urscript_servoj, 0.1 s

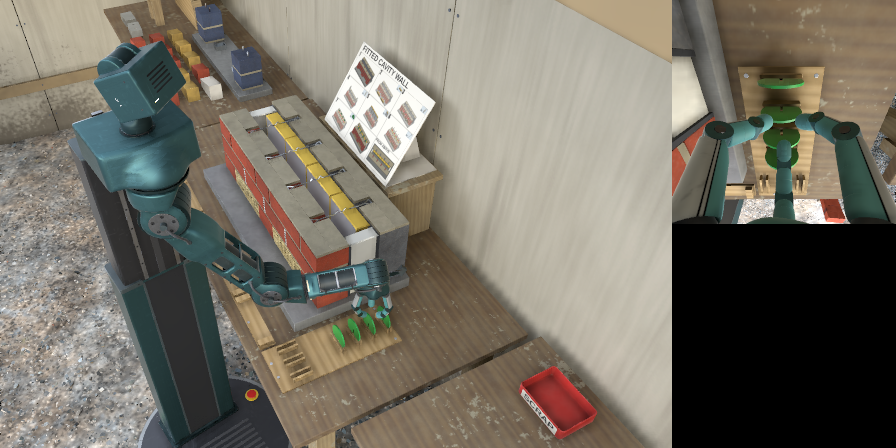R joints -62 30 68 39 -89 104, 244 456 866, 0 0 -100, 77 -63 0, 32, tips 0 -24 152, 21 12 153, -21 12 153. Torso joints 741. Base. Camera 1075 -298 2245, -58 44 -68, 60 80 0
servoj([-1.0837, 0.5230, 1.1804, 0.6794, -1.5459, 1.8067])
rq_move(200)
set_thumb([0.000, -0.024, 0.152])
set_index([0.021, 0.012, 0.153])
set_middle([-0.021, 0.012, 0.153])
set_torso([0.741])
set_base([0.000, 0.000, 0.0000])

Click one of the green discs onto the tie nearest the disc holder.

servoj([-1.0863, 0.5219, 1.1364, 0.6802, -1.5094, 1.7809])
set_base([0.000, 0.000, 0.0006])
